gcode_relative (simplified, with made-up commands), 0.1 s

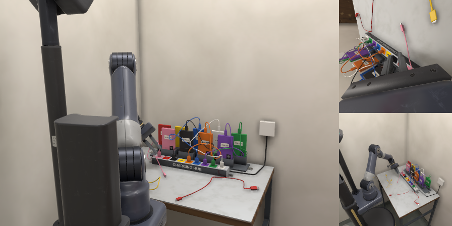R 498 43 106, 8 -64 -76, -35 70 -63, 16. Base. Camera -804 -391 590, 94 27 -22, 27 -96 -1

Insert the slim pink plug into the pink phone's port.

G91 G1 X-2.3 Y-3.4 Z-2.2 A1.6 B6.5 C-0.5 S16.0
